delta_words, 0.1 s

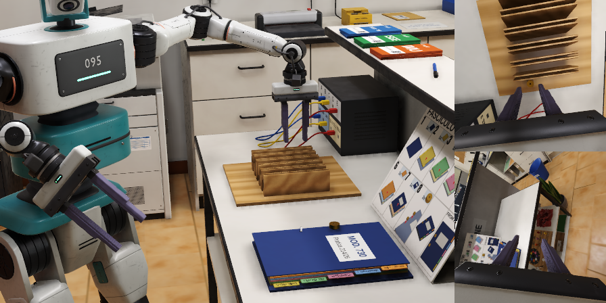R -206 572 1239, 74 65 -19, -67 73 -11, 60. L 175 695 2118, 0 100 0, -99 0 -12, 45. Base. Camera 786, -1 33 95, 100 4 0

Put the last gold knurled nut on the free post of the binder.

L down 16 away 1 tipaway 0 B500500500
